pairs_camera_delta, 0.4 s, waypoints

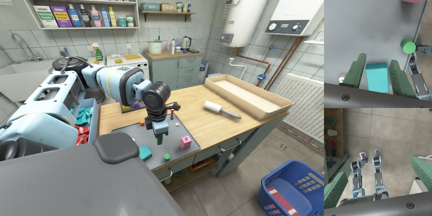R 327 128 45, 0 79 62, 68 45 -58, 110. L -18 125 462, -1 79 62, 30 59 -75, 41. Base. Head 47 38. Camera 471, 0 -79 -62

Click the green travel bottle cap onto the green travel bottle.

R: position x=+0 y=+0 z=+0 rotation rx=+0.1 ry=+0.0 rz=+0.0 | L: position x=+37 y=+62 z=-19 rotation rx=-0.6 ry=+0.2 rz=-0.2 | base forward=+0 left=+0 turn_left=+0.0
